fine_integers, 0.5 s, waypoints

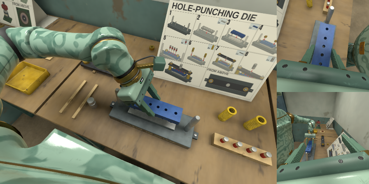R 453 -259 1231, 2 100 -9, 95 1 30, 110. L 336 57 968, 0 -57 -82, -100 -1 0, 48. Base. Camera 144 27 1331, 51 21 -84, 38 -92 0
45345,-25904,123071,-11215,-15058,-13866,11000,33631,5671,96818,18807,-18676,5858,4790,0,0,0

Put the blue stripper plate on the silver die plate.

45299,-25904,123086,-11210,-15063,-13873,11000,33615,5678,96100,18659,-18722,5926,3432,-4,-1,-1
